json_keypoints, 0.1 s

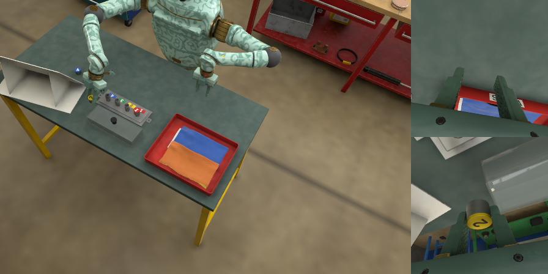R 701 -166 963, 42 -9 -90, 20 98 0, 31. L 398 281 978, 15 -1 -99, 0 100 -1, 44. Base. Camera 1377 665 2271, -49 -16 -85, -45 89 9
{"right": {"points": [650.6, -155.5, 1071.6, 696.2, -191.1, 963.4, 706.6, -141.2, 963.4]}, "left": {"points": [379.4, 282.6, 1096.3, 397.6, 313.5, 977.4, 397.5, 249.3, 978.1]}, "base": [0.0, 0.0, 0.000]}

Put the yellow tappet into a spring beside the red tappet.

{"right": {"points": [632.8, -139.0, 1071.9, 679.8, -170.6, 963.7, 687.8, -126.2, 963.7]}, "left": {"points": [379.2, 282.5, 1096.5, 397.5, 313.4, 977.6, 397.4, 249.2, 978.2]}, "base": [0.1, -0.1, 0.000]}
